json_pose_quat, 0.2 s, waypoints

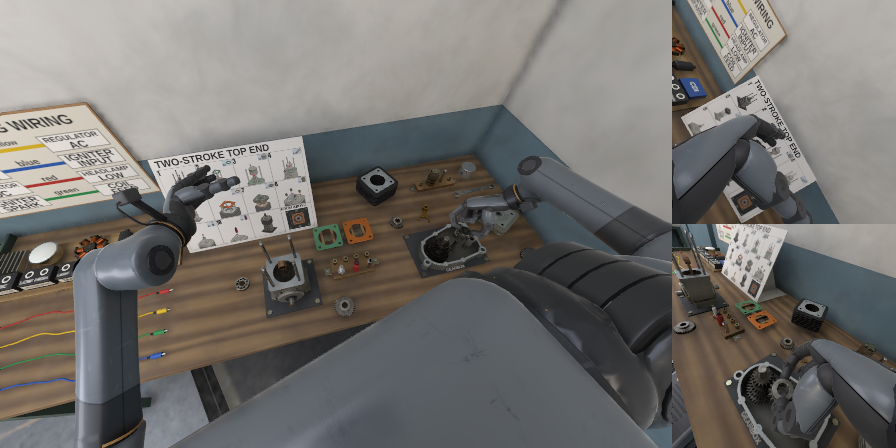R 269 -540 124, -27 36 -89, 95 25 -19, 13, tips 16 26 108, 26 65 109, 6 45 64, -14 43 56. L 549 -1 356, 37 -92 -10, -83 -38 40, 96, tips 17 13 122, 29 -106 123, 6 -107 125, -18 -107 121. Base. Camera 112 -34 739, 48 -27 -83, -48 -88 0
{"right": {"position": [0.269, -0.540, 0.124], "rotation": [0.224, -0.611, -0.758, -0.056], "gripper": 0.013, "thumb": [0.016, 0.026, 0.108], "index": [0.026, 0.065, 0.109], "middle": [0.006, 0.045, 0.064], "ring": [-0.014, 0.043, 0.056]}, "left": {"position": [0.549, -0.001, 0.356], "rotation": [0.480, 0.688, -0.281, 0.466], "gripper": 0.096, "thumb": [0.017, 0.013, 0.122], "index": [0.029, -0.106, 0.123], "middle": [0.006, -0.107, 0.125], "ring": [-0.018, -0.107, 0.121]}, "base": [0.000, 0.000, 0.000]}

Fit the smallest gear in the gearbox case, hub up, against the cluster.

{"right": {"position": [0.269, -0.540, 0.109], "rotation": [0.223, -0.611, -0.758, -0.056], "gripper": 0.000, "thumb": [0.020, 0.043, 0.101], "index": [0.025, 0.050, 0.101], "ring": [-0.013, 0.042, 0.057]}}
